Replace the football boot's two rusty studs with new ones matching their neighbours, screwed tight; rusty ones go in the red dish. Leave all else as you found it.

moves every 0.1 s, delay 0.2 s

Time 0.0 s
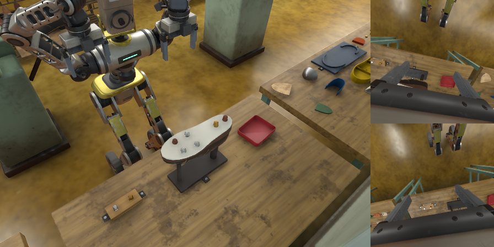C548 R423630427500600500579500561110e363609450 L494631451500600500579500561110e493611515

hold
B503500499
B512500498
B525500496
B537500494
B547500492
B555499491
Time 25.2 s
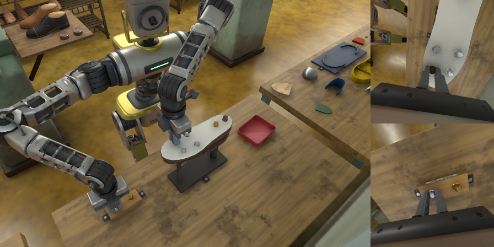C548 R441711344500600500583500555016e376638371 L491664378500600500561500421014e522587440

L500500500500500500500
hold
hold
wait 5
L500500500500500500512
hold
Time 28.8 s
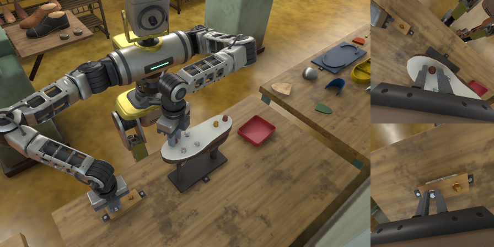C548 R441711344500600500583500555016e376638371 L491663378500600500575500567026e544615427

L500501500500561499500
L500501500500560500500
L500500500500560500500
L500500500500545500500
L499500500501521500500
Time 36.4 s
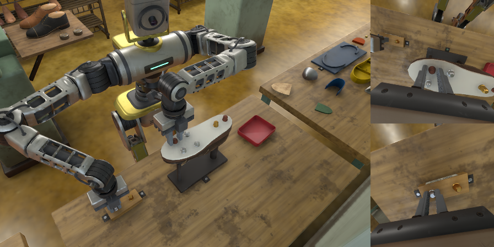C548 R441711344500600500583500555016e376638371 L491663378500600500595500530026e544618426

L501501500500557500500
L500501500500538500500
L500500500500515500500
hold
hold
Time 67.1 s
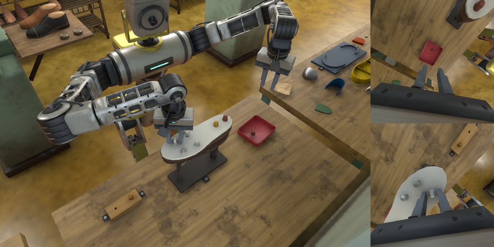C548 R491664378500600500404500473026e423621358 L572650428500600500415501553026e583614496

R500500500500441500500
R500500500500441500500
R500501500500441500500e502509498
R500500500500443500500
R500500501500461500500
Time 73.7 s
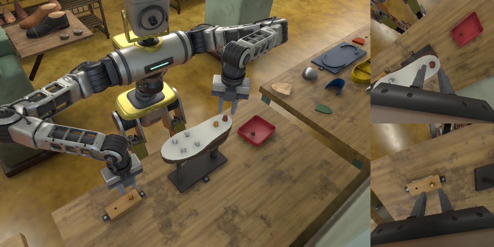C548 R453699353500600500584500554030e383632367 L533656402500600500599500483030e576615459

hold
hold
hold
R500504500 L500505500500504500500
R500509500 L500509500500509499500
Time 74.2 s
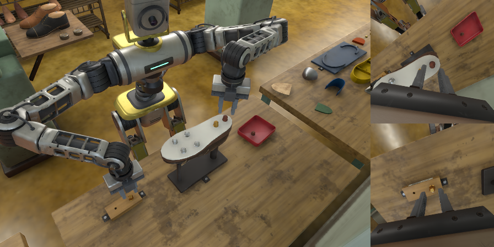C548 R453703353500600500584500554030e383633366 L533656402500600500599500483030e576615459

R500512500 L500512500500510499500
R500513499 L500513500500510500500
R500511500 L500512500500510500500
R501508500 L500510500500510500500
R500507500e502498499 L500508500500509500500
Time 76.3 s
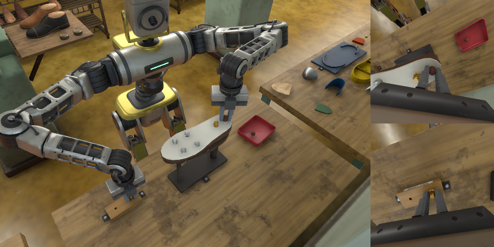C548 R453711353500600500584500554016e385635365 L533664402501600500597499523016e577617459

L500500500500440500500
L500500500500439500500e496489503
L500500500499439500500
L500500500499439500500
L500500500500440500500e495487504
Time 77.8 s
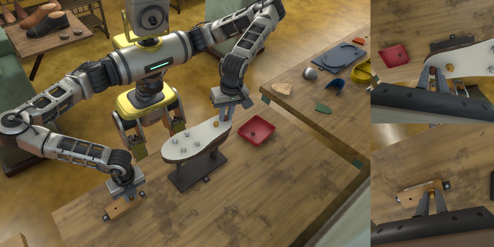C548 R453711353500600500584500554016e385635365 L533664403500600500411500455016e568596465

L500500500500439499500
L500500500500439500500e482483502
L500500500500440500500
L500500500501440500500
L500500500501444500500
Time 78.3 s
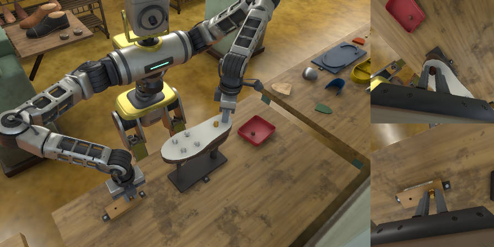C548 R453711353500600500584500554016e385635365 L533664402500600499513499401016e559587466

L500500500500464500500
hold
hold
hold
L500500500500500500510
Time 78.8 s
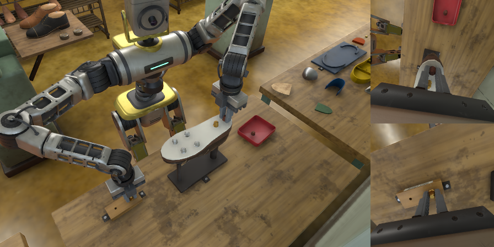C548 R453711353500600500584500554016e385634365 L533664402500600500562500422016e554583467

hold
hold
hold
L500500500501513500500e508506498
L500500500501537500500e521517497
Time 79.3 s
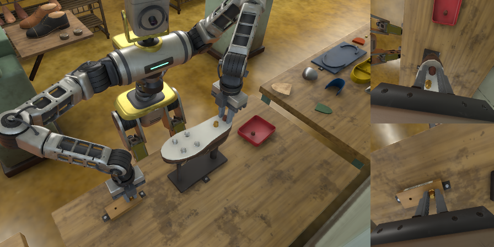C548 R453711353500600500584500554016e385634365 L533664402500600500561500421026e554583467

L501500500500553500500
L501500500500558500500
R500500500 L500500500500559500500
L500500500500559500500
L500500500500559500500
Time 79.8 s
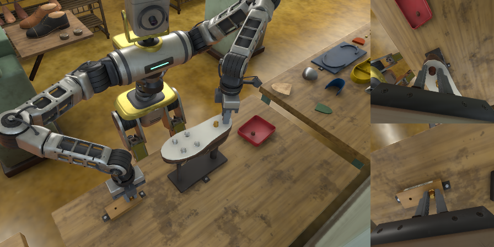C548 R453711353500600500584500554016e385634365 L533664402500600500467500406026e564592465

L500500500500559500500e510513497
L500500500500559500500
L500500500500559500500
L500501500500559500500
L500501500500559500500e506512497
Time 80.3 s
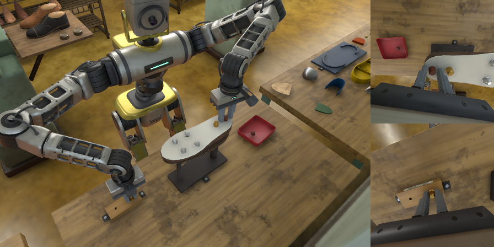C548 R453711353500600500584500554016e385634365 L534664402500600500403500476026e571600464

L500500500500559500500
L500500500500559500500
L500500500501559500500
L500500500500559500500e504510496
L500500500500559500500
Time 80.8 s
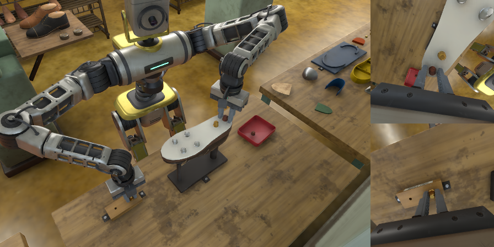C548 R453711353500600500584500554016e385635365 L534664402500600500443500582026e574608462

L500500500500559500500e503508498
L500500500500559500500e502506498
L500500500500559500500
L499500500500559500500
L500501500500559500500e502509497
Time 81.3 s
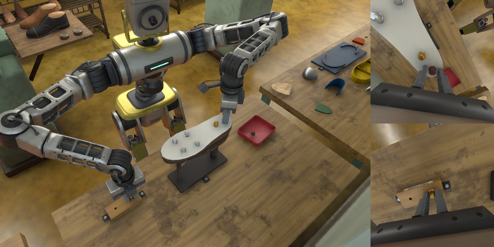C548 R453711353500600500584500554016e385634365 L533664402500600500547500588026e576612461

L500500500500559500500
L500500500501559500500
L500500500501559499500
L500500500500559500500e501507497
L499500500500546500500
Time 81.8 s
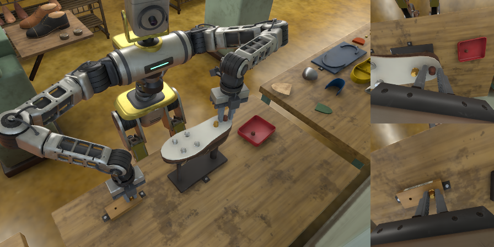C548 R453711353500600500584500554016e385634365 L533664402500600500600500499026e578618459

L500500500500523500500
hold
hold
hold
L500500500500500500474
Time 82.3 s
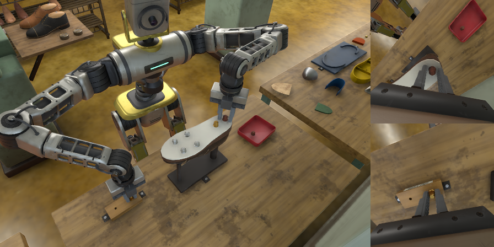C548 R453711353500600500584500554016e385634365 L533664402500600500595500468026e578620458

hold
hold
hold
L500500500500486500500
L500500500500462500500
L500500500500445500500e498490503
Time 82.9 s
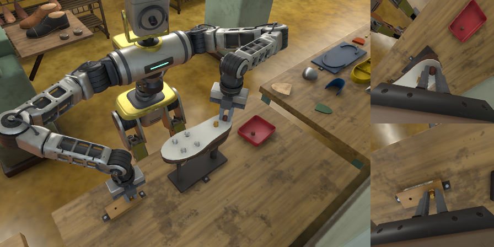C548 R453711353500600500584500554016e385634365 L533664402500600500597500475016e578619458

L500500500500440500500
L500500500500440500500
L500500500500440500500e497489504
L500500500500439500500
L500500500500439500500
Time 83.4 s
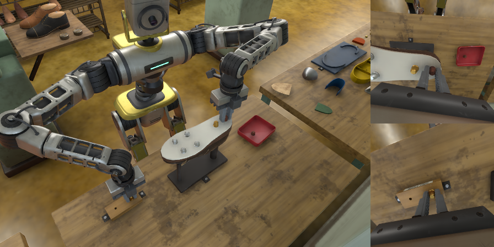C548 R453711353500600500584500554016e385634365 L533664402500600500576500565016e577614460

L500500500500440500500e496488503
L500500500500440499500
L500500500500439499500
L500500500500439500500e494487504
L500500500500440500500
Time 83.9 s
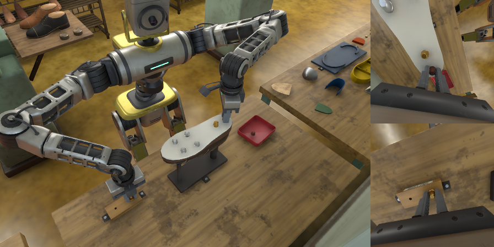C548 R453711353500600500584500554016e385634365 L534664402500600500464500593016e575608462

L500500500500440500500
L500500499500439500500e492485503
L500500499500439500500
L500500499500439500500
L500500500500440500500
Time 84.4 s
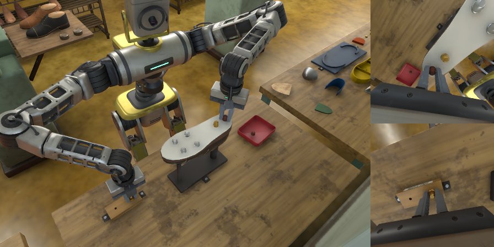C548 R453711353500600500584500554016e385635365 L533664403500600500400500507016e571601464

L500500500500440500500e488483503
L500500499500439500500
L500500499500439500500
L500500500500440500500
L500500500500440500500e483482503
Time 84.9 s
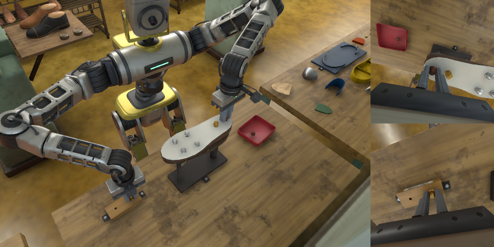C548 R453711353500600500584500554016e385634365 L533664402500600500441500419016e565593465

L500500500500439500500
L500500500500439500500
L500500500500440500500
L500500500500453500500
L500500500500477500500
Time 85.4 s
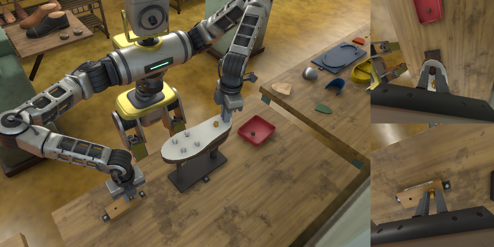C548 R453711353500600500584500554016e385634365 L533664402500600500557500418016e555584467

hold
hold
L500500500500500500510
hold
hold
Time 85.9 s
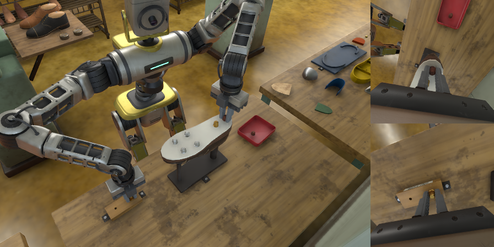C548 R453711353500600500584500554016e385634365 L533664402500600500573500431025e553582467

hold
L500500500500504500500
L500500500500525500500
L500500500500548500500e524520498
L501500500500558500500
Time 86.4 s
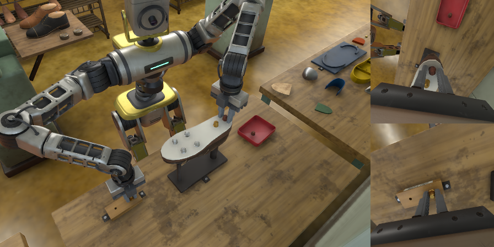C548 R453711353500600500584500554016e385634365 L533664402500600500553500415026e555583467

L501500500500560500500
L500500500500560500500
L500500500500560500500
L500500499500560500500
L500500500500560500500
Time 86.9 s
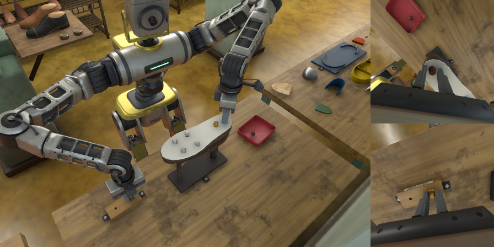C548 R453711353500600500584500554016e385635365 L534664402500600500447500415026e566594465

L500500500500561500500e509513497
L500500500500561500500
L500500500500560500500
L500501500500560500500
L500501500500560500500e506511497
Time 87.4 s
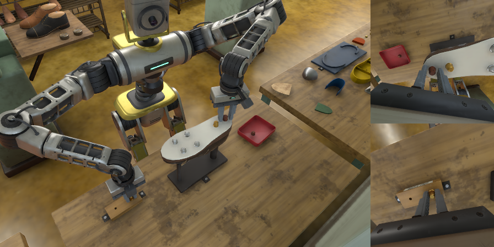C548 R453711353500600500584500554016e385635365 L534663402500600500400500500026e572603463

L500500500500560500500
L499499500500561500500
L500500500500561500500
L500501500500560500500e504510497
L500501500500560500500e501504499
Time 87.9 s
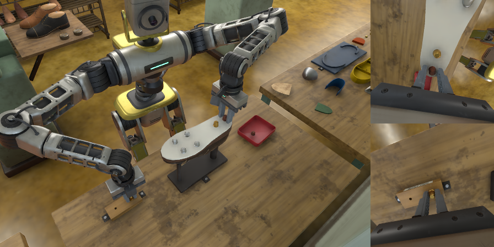C548 R453711353500600500584500554016e385634365 L533664402500600500467500594026e575610461

L500500500500560500500
L500499500500560500500
L500500500500561500500e503509497
L500500500500561500500
L500500500500560500500
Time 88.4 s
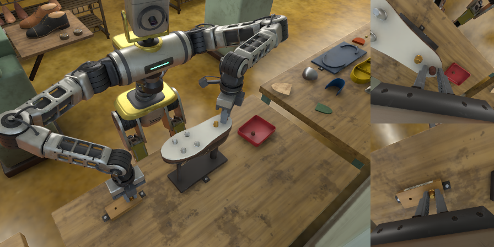C548 R453711353500600500584500554016e385635365 L534664402500600500562500578026e577614460

L500501500501560499500
L500500500500561499500e501508496
L499500500500557500500
L500500500500535500500
L500500500500513500500
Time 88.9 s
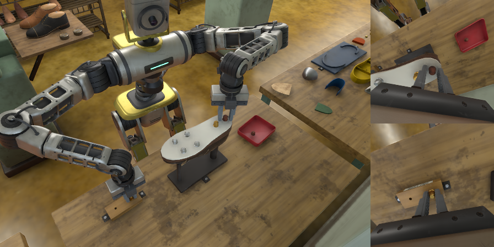C548 R453711353500600500584500554016e385634365 L533664402500600500598500480026e578620458

L500500500
hold
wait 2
L500500500500500500474
hold
hold
